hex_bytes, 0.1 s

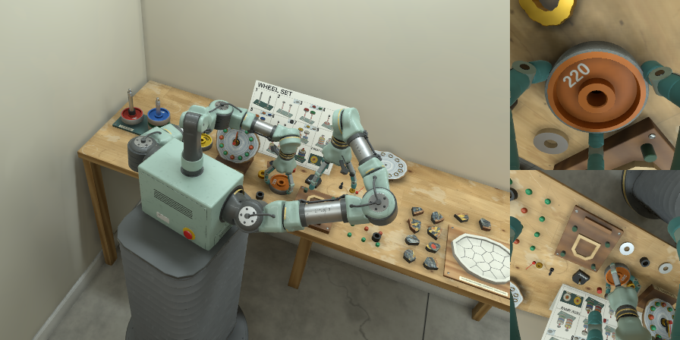R 358 1096 1108, 0 100 0, -92 0 39, 142, tips 0 -82 147, 71 41 147, -71 41 147. L 241 1384 1346, 0 100 -1, 51 1 86, 93, tips 0 56 147, 47 -25 147, -47 -26 147. Base. Camera 1409, 7 70 71, 100 -10 0

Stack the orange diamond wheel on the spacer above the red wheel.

8008008008008008000008008008008008008008008008007FB7FF7D4800800800734800800800800800800800800800800800800
